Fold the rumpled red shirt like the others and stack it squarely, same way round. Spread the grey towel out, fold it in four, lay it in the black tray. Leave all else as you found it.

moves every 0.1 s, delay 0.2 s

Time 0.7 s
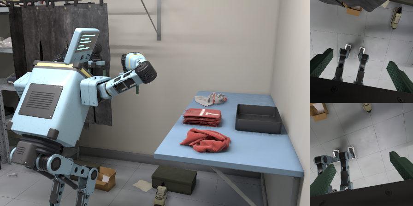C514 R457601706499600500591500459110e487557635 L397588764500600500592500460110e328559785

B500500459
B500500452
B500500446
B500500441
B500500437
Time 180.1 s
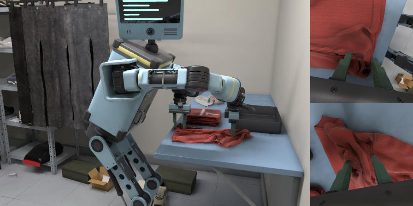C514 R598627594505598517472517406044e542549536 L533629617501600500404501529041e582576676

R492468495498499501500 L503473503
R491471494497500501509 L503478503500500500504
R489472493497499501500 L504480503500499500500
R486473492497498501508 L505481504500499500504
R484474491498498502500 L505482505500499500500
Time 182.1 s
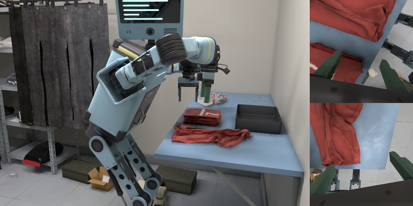C514 R555579573492600501498500400110e514518512 L545597631500600500401500512078e586555696

hold
hold
R497503501500497500496
R493505502500493499489
R489508504501489499500
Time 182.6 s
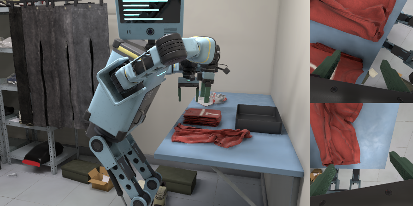C514 R555580573491600500499500400110e514519512 L545597631500600500401500512081e586555696

R487511505502487499481
R486513505502485499500
R486514505502485499481
R486515505502485499500e498506495
R486515505502485499493
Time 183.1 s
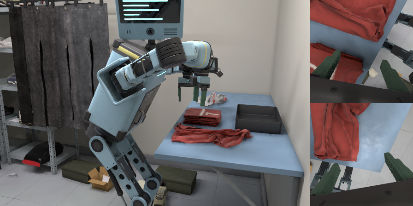C514 R548586576494600501524503403083e514522509 L545597631500600500401500512081e586555696

R486515505502486499500
R487516505502486500492
R487517505502486500500
R487517505502486500492
R487518505502486500500
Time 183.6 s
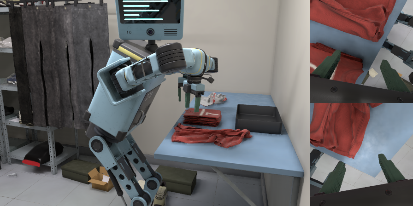C514 R541595579494600503549506413068e514527507 L545597631500600500401500512081e586555696

R488518505502485500493
R488519504501485500500e504507499
R488519504501486500492
R488519505502487500500
R488520505502486500492
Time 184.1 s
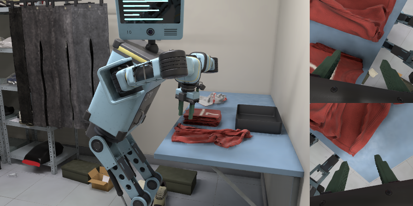C514 R534605581493600505571508430045e516532507 L545597631500600500401500512081e586555696

R489521504501486501500
R489522505501486502492
R489524505501486502500
R490524504501486502495
R492519503501488502500
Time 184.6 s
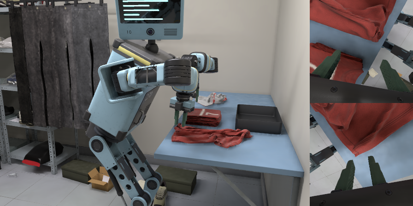C514 R528617584490599505587511451029e521541508 L545597631500600500401500512081e586555696

R494514502501492501500
R497507501500496500500
R499502500
hold
hold
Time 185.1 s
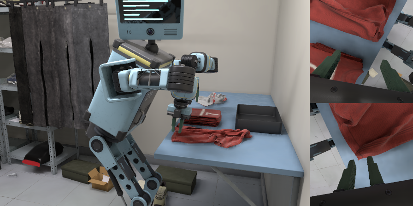C514 R525623585488599504592513463024e523545509 L545597631500600500401500512081e586555696

R500500501499503500500e502497502
R500500502498507500503e504494504
R501500503497511499500
R501500503496514499500
R501500503496515499500
R500501503496515499500
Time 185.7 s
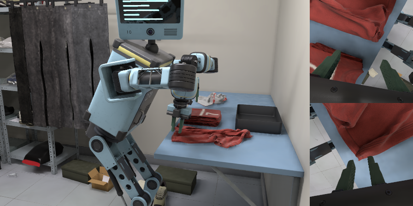C514 R525623585489599502587511452027e526544512 L545597631500600500401500512081e586555696

R500501503496515499500
R500501503497514499504
R501501502497514499500
R501501502497515499503
R500501502498514499500e504498507
